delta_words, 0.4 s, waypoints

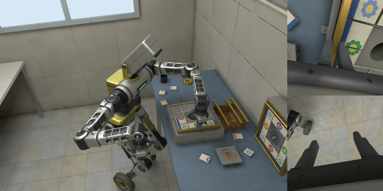R -84 998 757, 0 100 0, 11 0 -99, 74. L 258 1051 1017, 0 100 0, -13 0 99, 13. Base. Camera 1161, -5 61 79, 100 8 0

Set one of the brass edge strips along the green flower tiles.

L down 10 tipaway 0 close 13 B500500500
